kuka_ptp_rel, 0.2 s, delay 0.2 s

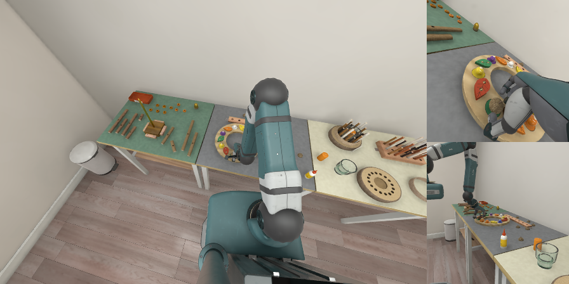R joints -9 55 135 -48 16, 453 85 27, 2 17 -98, 100 -7 0, 31, tips 15 15 108, 16 79 108, 6 43 72. Torso joints 715. Base. Camera 9 178 873, 53 4 -85, 7 -100 0

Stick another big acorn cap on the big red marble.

PTP_REL {A1 0.00, A2 0.00, A3 0.05, A4 -0.05, A5 0.00}
GRIP(30.9)
